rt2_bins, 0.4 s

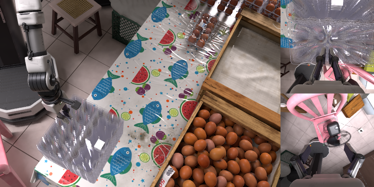R 680 -248 199, 0 0 -100, 0 -100 0, 96. L 732 266 176, 23 25 -94, 74 -67 0, 8. Camera 1225 253 1228, -44 26 -86, 28 95 14

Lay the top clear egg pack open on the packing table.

0 128 128 128 128 128 128 0 128 128 156 128 128 128 255
